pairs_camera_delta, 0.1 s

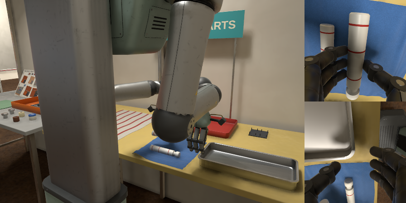R 190 174 871, 3 97 24, -54 22 -82, 48, tips 0 -33 145, 23 32 147, 0 32 147, -23 32 147. L 69 157 1059, 2 97 24, 49 -22 84, 21, tips 0 20 145, 23 -19 147, 0 -19 146, -23 -19 146. Base. Camera 1281, -2 -97 -24

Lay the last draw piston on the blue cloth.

R: position x=+0 y=+0 z=+0 grip=+1 thumb thumb_x=+0 thumb_y=+0 thumb_z=+0 index index_x=+0 index_y=+0 index_z=+0 middle middle_x=+0 middle_y=+0 middle_z=+0 ring ring_x=+0 ring_y=+0 ring_z=+0 | L: position x=+15 y=+29 z=-13 rotation rx=+0.0 ry=+2.9 rz=+0.9 grip=-15 thumb thumb_x=+0 thumb_y=-15 thumb_z=-6 index index_x=+0 index_y=+8 index_z=-3 middle middle_x=+0 middle_y=+9 middle_z=-3 ring ring_x=+0 ring_y=+8 ring_z=-3 | base forward=+0 left=+0 turn_left=+0.0
